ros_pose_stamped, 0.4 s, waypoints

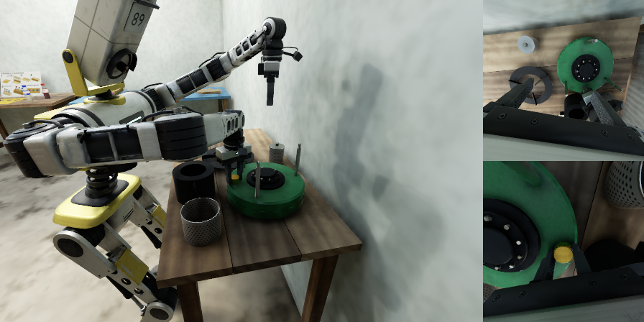R 392 73 889, 0 0 -100, -76 -65 0, 32. L 501 221 1136, 0 0 -100, 0 -100 0, 110. Base. Camera 504 -573 1290, -12 88 -45, 99 13 -1
right_pose: {position: {x: 0.3918, y: 0.0732, z: 0.8892}, orientation: {x: -0.909, y: 0.416, z: 0.002, w: 0.001}}
right_gripper: {position: 0.0324}
left_pose: {position: {x: 0.5009, y: 0.2208, z: 1.1363}, orientation: {x: -1.000, y: -0.001, z: -0.001, w: 0.000}}
left_gripper: {position: 0.1100}
base: {forward: 0.0000, left: 0.0000, turn_left: 0.000}

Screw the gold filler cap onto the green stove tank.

right_pose: {position: {x: 0.3918, y: 0.0732, z: 0.8892}, orientation: {x: -0.769, y: 0.639, z: 0.002, w: 0.001}}
right_gripper: {position: 0.0464}
left_pose: {position: {x: 0.5009, y: 0.2207, z: 1.1363}, orientation: {x: -1.000, y: 0.000, z: -0.001, w: 0.000}}
base: {forward: 0.0000, left: 0.0001, turn_left: 0.000}
